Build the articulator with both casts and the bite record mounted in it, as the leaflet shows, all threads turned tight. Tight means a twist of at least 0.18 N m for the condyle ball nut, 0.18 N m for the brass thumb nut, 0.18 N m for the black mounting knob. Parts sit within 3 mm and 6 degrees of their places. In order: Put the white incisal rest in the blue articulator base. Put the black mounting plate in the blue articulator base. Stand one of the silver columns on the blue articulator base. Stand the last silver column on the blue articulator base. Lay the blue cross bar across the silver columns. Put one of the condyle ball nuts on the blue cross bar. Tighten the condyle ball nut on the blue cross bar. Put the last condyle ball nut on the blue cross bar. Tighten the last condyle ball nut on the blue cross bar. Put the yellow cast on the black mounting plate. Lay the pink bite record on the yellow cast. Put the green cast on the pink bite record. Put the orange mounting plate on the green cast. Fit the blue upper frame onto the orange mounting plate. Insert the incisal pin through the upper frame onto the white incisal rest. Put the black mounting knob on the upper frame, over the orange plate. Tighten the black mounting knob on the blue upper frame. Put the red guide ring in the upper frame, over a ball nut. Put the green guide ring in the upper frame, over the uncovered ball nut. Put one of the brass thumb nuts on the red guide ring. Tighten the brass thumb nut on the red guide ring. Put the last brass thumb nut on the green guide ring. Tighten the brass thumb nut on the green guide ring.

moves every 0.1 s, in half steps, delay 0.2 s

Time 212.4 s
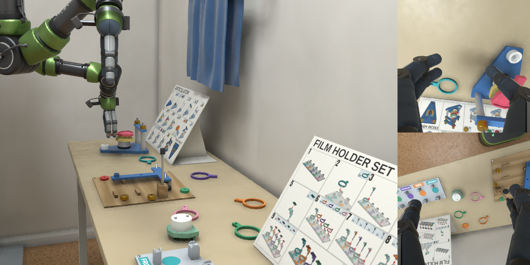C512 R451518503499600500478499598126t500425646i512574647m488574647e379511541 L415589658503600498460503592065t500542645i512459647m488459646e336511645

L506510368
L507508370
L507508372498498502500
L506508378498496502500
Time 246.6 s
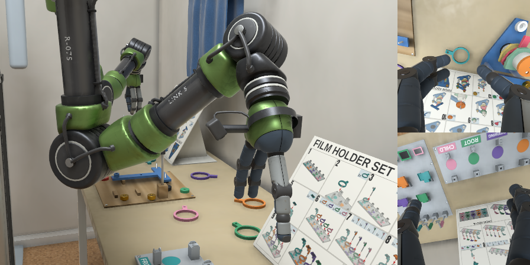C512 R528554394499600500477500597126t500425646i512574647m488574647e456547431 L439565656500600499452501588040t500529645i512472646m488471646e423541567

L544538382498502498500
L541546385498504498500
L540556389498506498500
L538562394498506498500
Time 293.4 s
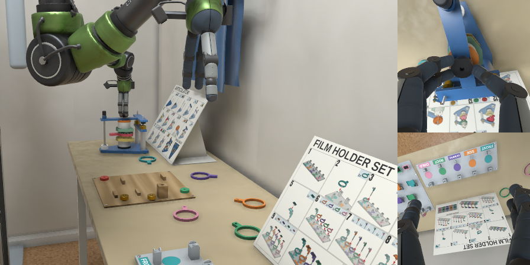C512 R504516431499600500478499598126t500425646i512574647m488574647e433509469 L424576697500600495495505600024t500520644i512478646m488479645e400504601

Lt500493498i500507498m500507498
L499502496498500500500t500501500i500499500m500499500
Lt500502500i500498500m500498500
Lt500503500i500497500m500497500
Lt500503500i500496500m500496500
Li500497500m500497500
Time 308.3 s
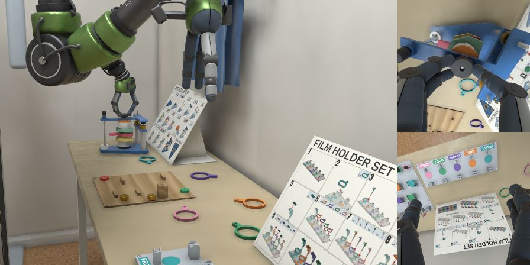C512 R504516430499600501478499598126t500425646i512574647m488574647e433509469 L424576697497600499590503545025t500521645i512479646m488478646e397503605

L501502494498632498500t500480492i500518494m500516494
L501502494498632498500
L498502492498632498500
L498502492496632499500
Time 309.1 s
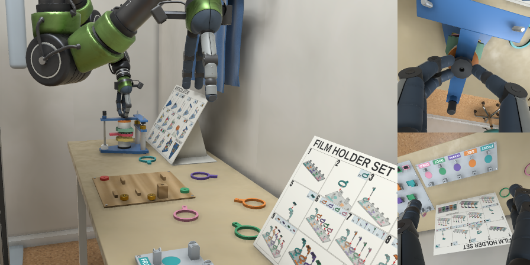C512 R504516431499600500478499598126t500425646i512574647m488574647e433509468 L424576696499600503540503408024t500520644i512479646m488478646e402488631

L495502495498632502500t500479491m500518494
L495502495498632502500
L493502497500632502500
L493502497500632502500
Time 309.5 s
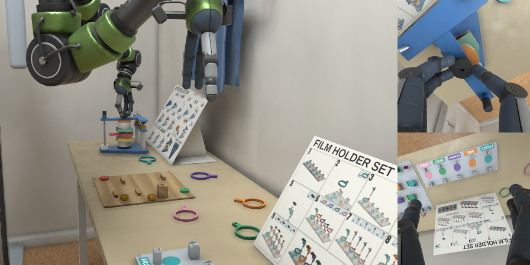C512 R504516431499600500478499598126t500425646i512574647m488574647e433509469 L423576696502600502461503408024t500520644i512479646m488479646e408482636

L496502499501632504500
L496502501501632504500
L496502501501632504500
L496502501502632502500
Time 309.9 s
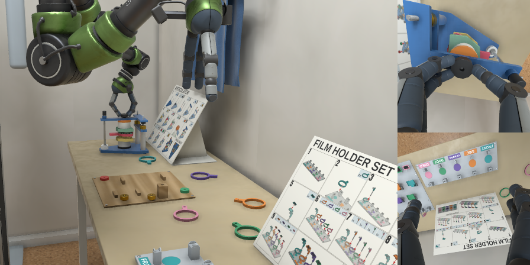C512 R504516431499600500478500598126t500425646i512574647m488574647e433509469 L423576696503600500406503465024t500520644i512479646m488479646e411489627

L498502502502632502500
L498504502502632502500
L498504502502632502500
L500504502502630500500
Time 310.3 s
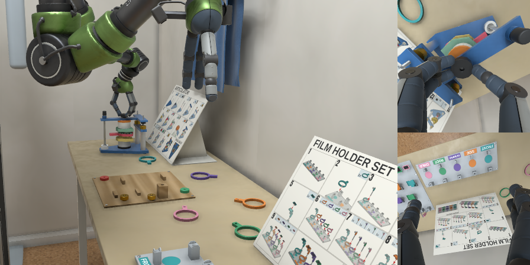C512 R504516431499600500478499598126t500425646i512574647m488574647e433509469 L423576697502600498410503544024t500520644i512479646m488479646e407498613

L502504500502626500500
L502502498504616499500
L500502498504580499500
L500502498504540499500
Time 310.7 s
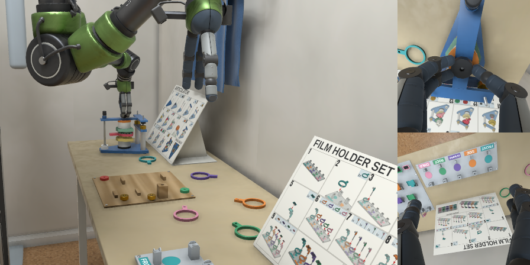C512 R504516431499600500478499598126t500425646i512574647m488574647e433509469 L423576697500600497469503595024t500520644i512479646m488479646e402503603

hold
hold
hold
Lt500484494i500515495m500514496
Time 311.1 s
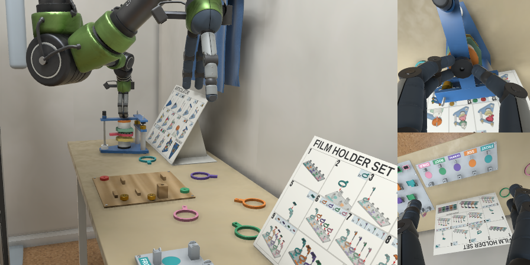C512 R504516431499600500478499598126t500425646i512574647m488574647e433509468 L423576697500600498494502600024t500520644i512479646m488479646e400505599

Lt500494499i500505499m500505499
Lt500501500i500499500m500499500
Lt500502500i500498500m500498500
Lt500503500i500497500m500497500
Lt500503500i500496500m500496500
Lt500505500i500496500m500496500
hold
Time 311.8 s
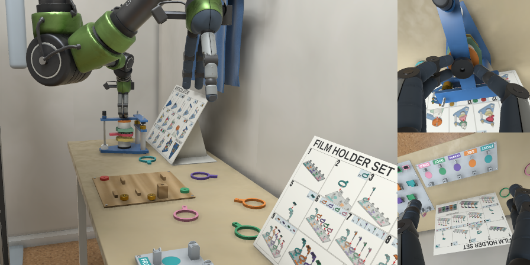C512 R504516431499600500478499598126t500425646i512574647m488574647e433509468 L423577697500600498494502600031t500524645i512476646m488476646e400505599

Lt500503500
hold
L498496498500496500500
L498492498500474500500
L498488500500446500500
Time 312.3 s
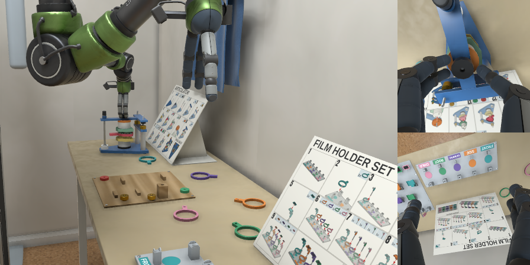C512 R504516431499600500478499598126t500425646i512574647m488574647e433509468 L423577697500600498494502600038t500528645i512473646m488472646e400505599

L498490500500414500500t500501500
L496494501500390500500
L496498499500376500500
L496498499502372502500
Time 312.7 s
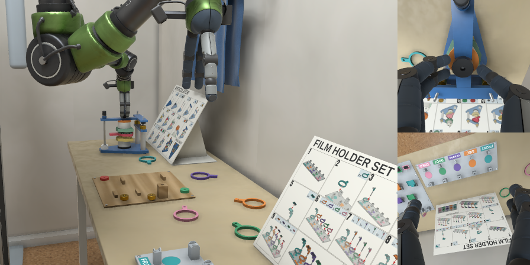C512 R504516431499600500478499598126t500425646i512574647m488574647e433509469 L423575697501600498466502594039t500528645i512473646m488472646e401504601

L495498497500370502500
L497496495500370502500
L497496495498370500500
L499496494498370500500
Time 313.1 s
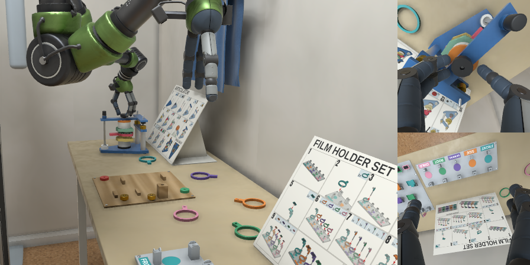C512 R504516431499600500478499598126t500425646i512574647m488574647e433509469 L423576697502600500410502544040t500529645i512473646m488472646e407499611

L499496494498370500500
L499496494498372500500
L500498492498372498500
L501498494498372498500
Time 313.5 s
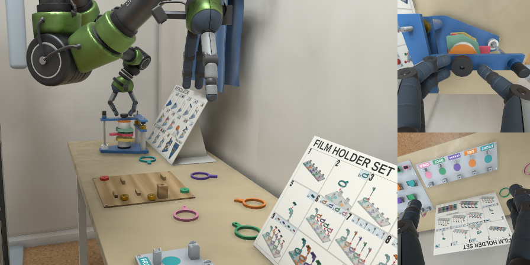C512 R504516431499600500478499598126t500425646i512574647m488574647e433509469 L423575696502600502406502465040t500529645i512473646m488472646e410491625

L503496493498370498500
L503496495498370498500
L503496495500370498500
L503498497500370498500
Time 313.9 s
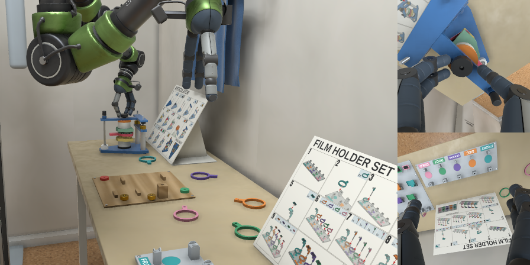C512 R504516431499600500478499598126t500425646i512574647m488574647e433509469 L423576696500600502459502409040t500529645i512473646m488472646e409483635

L503498497502372498500
L502498500502372498500
L502498500502370498500
L502498502501370496500
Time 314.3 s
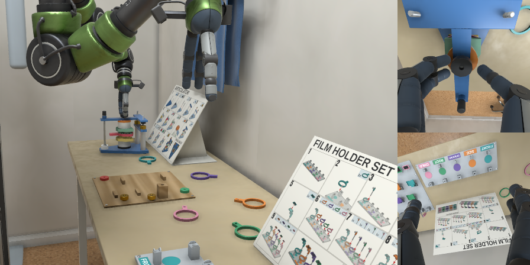C512 R504516431499600500478500598126t500425646i512574647m488574647e433509469 L424575696498600502538502407040t500529645i512473646m488472646e403487632

L502498502502370498500
L500498502502370498500
L500498502503370497500
L500498502504370499500
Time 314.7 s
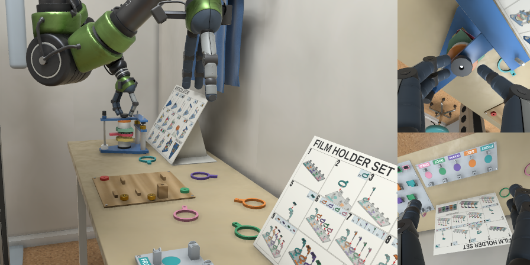C512 R504516431499600500478500598126t500425646i512574647m488574647e433509469 L424575696497600500593502462040t500529645i512473646m488472646e398495620

L498498502504370499500
L498498500504374499500
L496500501504390499500
L496502501504410501500
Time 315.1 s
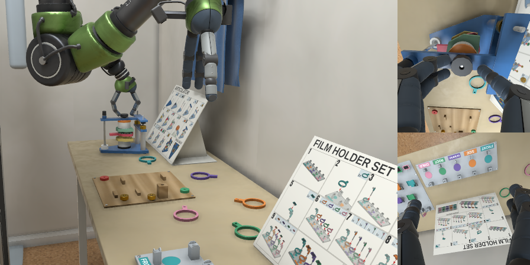C512 R504516431499600500478500598126t500425646i512574647m488574647e433509469 L424575697498600498591503541040t500529645i512473646m488472646e397502607

L496502501504444501500
hold
hold
hold
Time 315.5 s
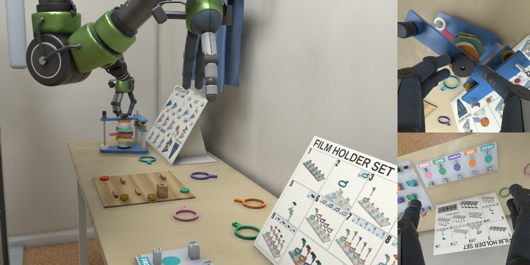C512 R504516431499600500478499598126t500425646i512574647m488574647e433509468 L424576697499600498554502584040t500529645i512473646m488472646e397505600

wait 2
Lt500497500i500504500m500503500
Lt500496500m500504500
Li500504500
Lt500496500i500504500m500504500
